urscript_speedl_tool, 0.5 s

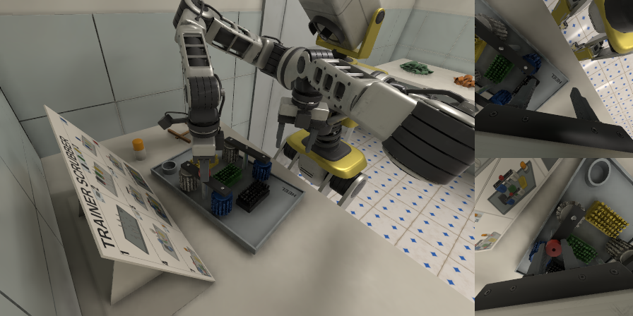R -54 398 445, 0 100 0, -11 0 99, 28. L 175 349 518, 0 100 0, 99 0 -17, 68. Base. Camera 511, 4 61 79, 100 -7 0

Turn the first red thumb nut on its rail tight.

speedl(in_tool([0.000, 0.000, 0.003, -0.01, 0.00, 1.98]), a=5) # right
rq_move(255) # right
speedl(in_tool([0.000, 0.000, 0.000, 0.00, 0.00, 0.00]), a=5) # left
rq_move(97) # left
set_base([0.000, 0.000, 0.000])
